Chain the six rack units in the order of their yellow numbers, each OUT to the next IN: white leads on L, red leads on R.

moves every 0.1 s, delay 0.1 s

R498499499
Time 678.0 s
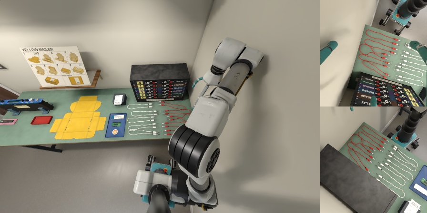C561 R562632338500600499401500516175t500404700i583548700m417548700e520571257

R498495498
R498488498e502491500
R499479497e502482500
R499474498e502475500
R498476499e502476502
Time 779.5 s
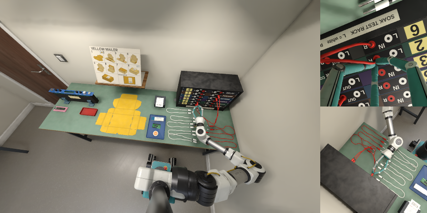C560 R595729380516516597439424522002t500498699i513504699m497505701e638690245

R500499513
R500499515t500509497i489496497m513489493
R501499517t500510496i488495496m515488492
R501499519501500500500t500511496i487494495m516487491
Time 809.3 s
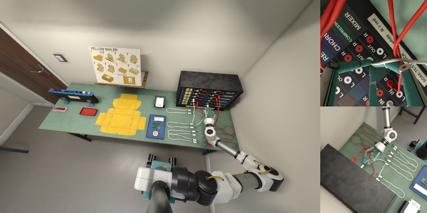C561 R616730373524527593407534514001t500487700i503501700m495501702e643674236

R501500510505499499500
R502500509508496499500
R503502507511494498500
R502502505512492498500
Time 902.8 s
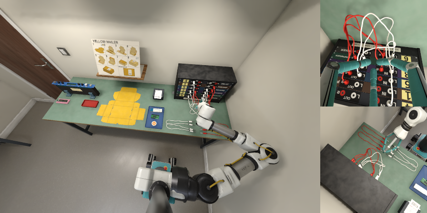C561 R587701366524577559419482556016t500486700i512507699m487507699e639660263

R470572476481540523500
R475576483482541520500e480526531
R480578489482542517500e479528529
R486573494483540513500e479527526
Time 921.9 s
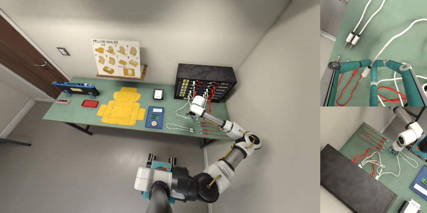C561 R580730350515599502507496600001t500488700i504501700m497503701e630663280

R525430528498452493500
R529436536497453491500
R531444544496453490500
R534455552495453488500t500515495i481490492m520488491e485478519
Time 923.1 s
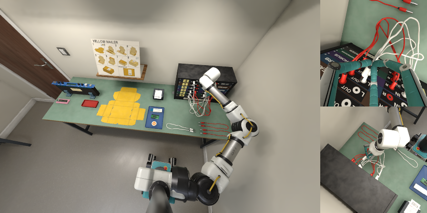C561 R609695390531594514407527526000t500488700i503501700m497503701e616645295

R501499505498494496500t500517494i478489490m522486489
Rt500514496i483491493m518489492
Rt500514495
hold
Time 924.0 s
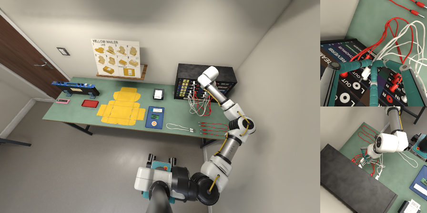C561 R611695394536592514407535512001t500488700i503501700m496503701e614645298

R501499508
R500499510
R499499510
hold
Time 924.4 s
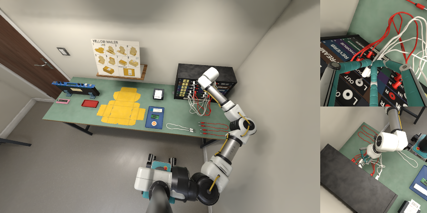C561 R612695397536591520407535512001t500488700i503501700m496503701e615646297

hold
R499499500
hold
hold
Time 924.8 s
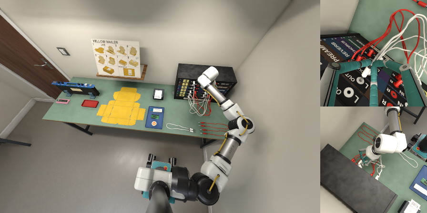C561 R612696399536591520407535512001t500488700i503501700m496503701e614646298

hold
R499498504
R499498507
R500499508505498500500e503500497
R500500505512496499500t500515494i481490491m520488490
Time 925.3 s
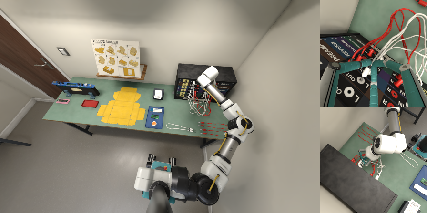C561 R612696400536591520407535512001t500488700i504501700m497503701e613646299

R501500501521493498500t500518493i478488489m523486488
R500502496527490497500t500520492i475487487m526484486
R499502494531488496500t500523491i472485486m528482484
R499503494533487496500t500525490i470484484m531481482
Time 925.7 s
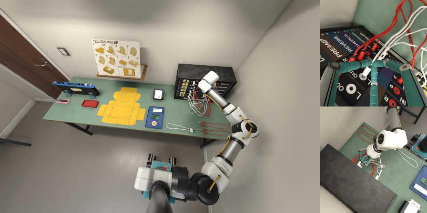C561 R613696403537586537407535512000t500488700i503501700m497503701e621649292

R499503495534487496500t500527488i467482481m534479479
R499503495534487496500
R499504496534487496500m533479480
R499504497534486496500
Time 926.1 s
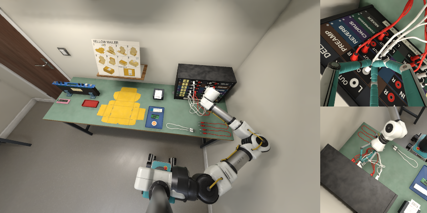C561 R613697403534565568407535513000t500489699i503501699m497504701e634659275

R499505497534486496500t500525490i469483484m531480482
R499505498534486496500t500519493i476487489m524484487
R498505499531487496500t500513496i482491493m517487491
R498505500526488496500t500509498i488494496m512491495
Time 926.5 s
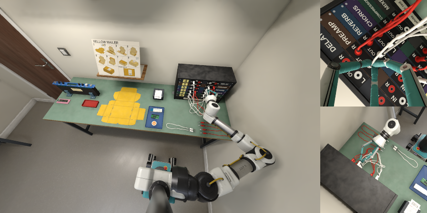C560 R613697403526535590407534513000t500489699i503501699m498504701e639669260

R497504503518491497500
R497502507t500510497i487493495m513490494e500509496
R498500511t500511496i485492494m515490492
R499498514t500512496i484491493m516489492
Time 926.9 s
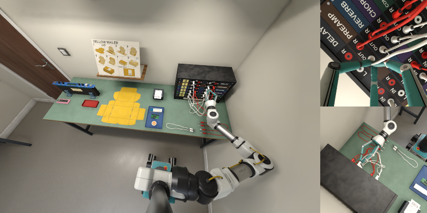C560 R612697403518514597407534512001t500488700i504502700m496504701e640676254

R501497517t500513496i483491493m518488492
R502497519t500515495i481490492m519488491
R500497518t500516495i480489491m520487490
R500497514t500517495i478489491m521487490
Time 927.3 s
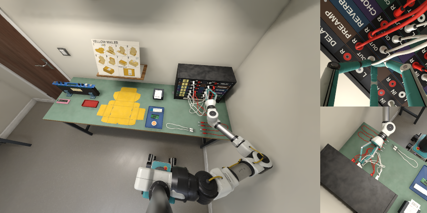C560 R613697406516512598407534511001t500488699i504501700m497503701e639676256

Rt500518494i477488490m522486489
Rt500519494i476487489m524485488
R500497514t500520493i474486488m525484487
Rt500521492i473486487m526484486
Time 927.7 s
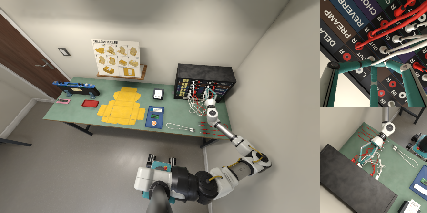C560 R613697408516512598407534511000t500488699i504501700m497503700e639676258

Rt500522492i472485486m527483485
Rt500523491i471484485m529482484
R500497510t500521492i474486487m525484486
R499497503t500512496i487494493m512492493
R496496496500502500500t500502500i502503499m496501499
R492494490499505500500t500498501i508505501m491504500
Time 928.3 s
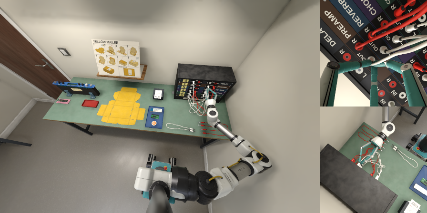C560 R613697407516512598407534512001t500489698i504502699m497504700e639676256

R485490485498511499500t500497501i509505501m491503500
R478485480497518498500t500498500
R473481474492519498500t500499500i502501500m498501500
R472479468483513498500t500499500
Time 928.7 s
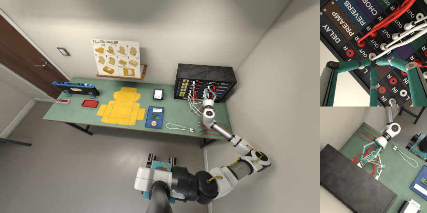C561 R609694401528513595409535522016t500486699i512507699m488507699e638676257

R473482457474505499500t500501500e503475504
R475491444467499500500t500501500e510467489
R480509434463495501500e512467479
R487528431462493503500
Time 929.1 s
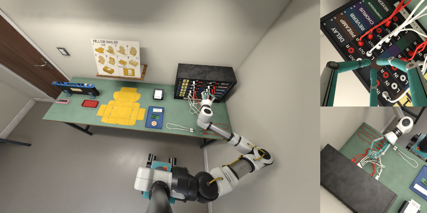C561 R603691387535537586411542518015t500486699i512507699m488507699e639670260

R496546435462492505500
R504558441463491507500
R511565450463490509500
R516571457464489511500
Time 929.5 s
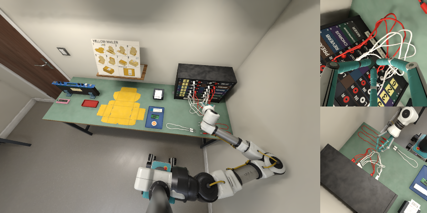C561 R601707366525570567408540493015t500486699i512507699m488507699e642663251

R520573465465488513500
R524575472465488515500
R526570481467488517500
R525560490469489518500e494504525
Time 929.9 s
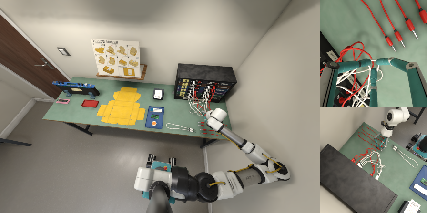C561 R607733354507593537407519469015t500486699i512507699m488507699e644663245

R520546497473490517500e492503532
R513531502479491515500
R506517503485494511500
hold
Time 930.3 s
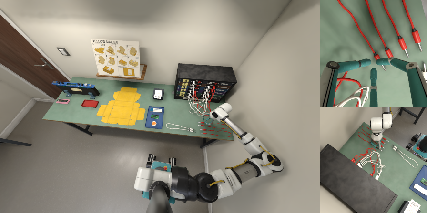C561 R612748350487599509410492458015t500486699i512507699m488507699e641664253

R499502500
hold
hold
R499499499500500500500
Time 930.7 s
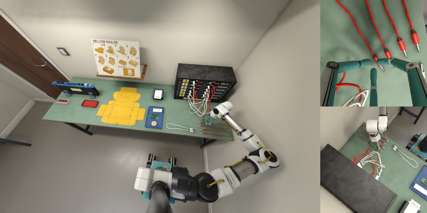C561 R612750350483598503411486457015t500486699i512507699m488507699e640664258

hold
hold
Rt500505500i507504500m505497500
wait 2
Rm501499500
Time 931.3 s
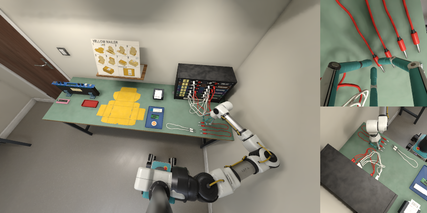C561 R612750350483598503411486457014t500490700i517510699m491505699e640664258

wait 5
R502504499
R504510499
R506516499
R506519499
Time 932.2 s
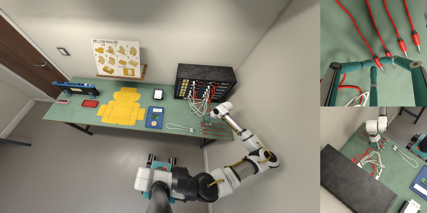C561 R613751350483598503411486457013t500491699i519511699m493504699e640665258

R504518499
R503515499500501500500
hold
R500504499
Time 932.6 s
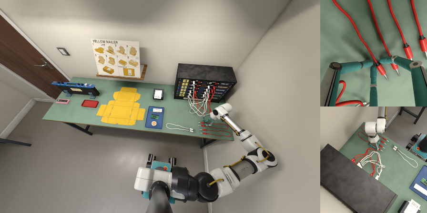C561 R615757350483598503411486457014t500491699i519511699m493504699e639667258

hold
Rt500497501
Rt500496502
Rt500495503i501500501
R499502498t500503500i496498500m504498500
Rt500504500
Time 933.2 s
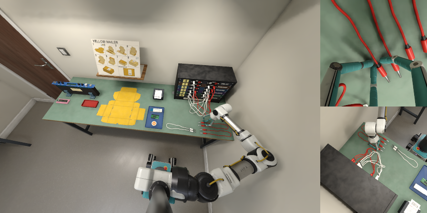C561 R615758351483598503411486457013t500493699i519511699m493504699e640667259

R498502497t500505500i495497500m504498500
Ri496497500m503498500
Ri496497500m504497499
Rt500506500i495497500m506496499
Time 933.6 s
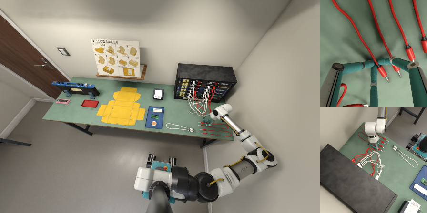C561 R615758351483598504411486457006t500495700i514508700m495504700e640667258

Ri495497500m506496499
Rt500507499i495497500
Rt500509496i491495496m510493495
Rt500519492i479488491m522486489
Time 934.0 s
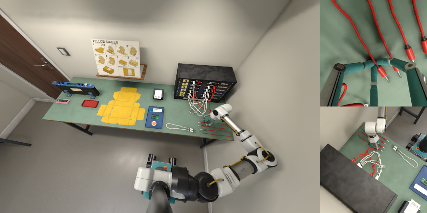C561 R616757351483598504411486457004t500495701i512507701m495504701e640667258

R497503497t500527487i469482484m533480481
Rt500528487i468481483m535479480
hold
hold
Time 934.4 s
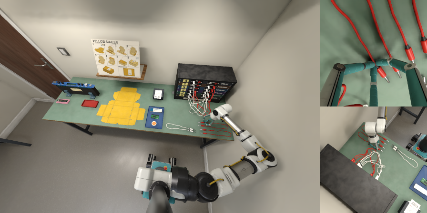C561 R615758351483598504411486457000t500497700i510506699m496503701e640667258

R499497498499503500500
R501490497498508499500
R505476496497515499500
R509461496497520498500
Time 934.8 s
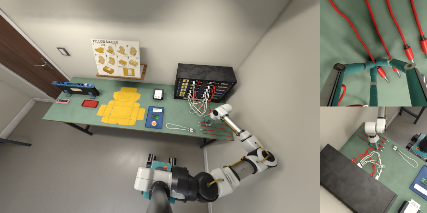C561 R615757350483598503410485460000t500498700i509506699m496503701e640667258

R513445496497526498500
R515433495496530497500e504479492
R516422496496534496500e503477494
R515414498497536495500e502475496
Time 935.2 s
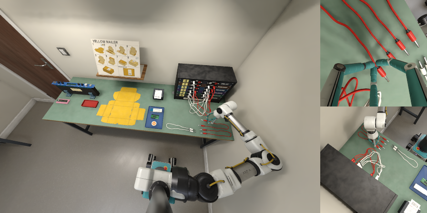C561 R619743349486599504402487485000t500498699i509506699m496503701e641662255

R513411501498536494500e500475502
R509409505499537494500
R503410513500537493500
R498411522501538491500
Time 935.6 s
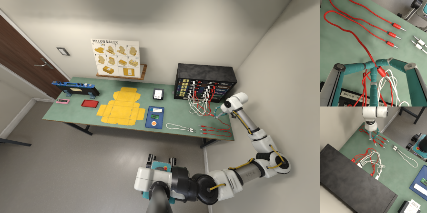C561 R625716349493600506403492524000t500498700i509506699m496503701e641654254

R492420537503538490500
R486431551505539488500
R484450564508538487500e465475562
R486468572510537485500e459479564
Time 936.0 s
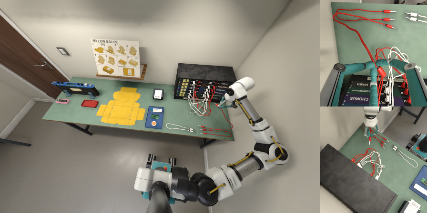C561 R625692357504600508418499557000t500498700i509506699m496503701e636645267

R492484570512533485500e460487557
R498494563512529486500e463495548
R503500549512523487500e471499536
R505501536510517489500
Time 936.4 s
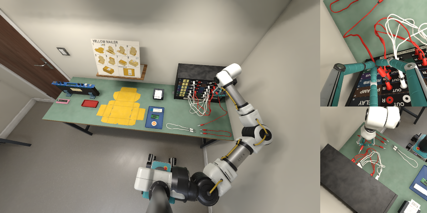C561 R623682382525596512449502586000t500498699i509506699m496503701e624640286

R503501521508511492500
hold
R500499503
hold
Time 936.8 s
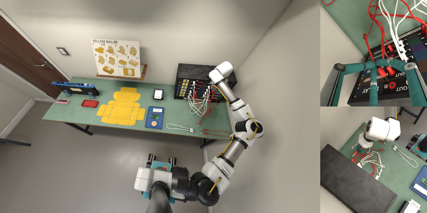C561 R626683391536592516463499593000t500498699i509506699m496503701e618640292

hold
hold
hold
hold
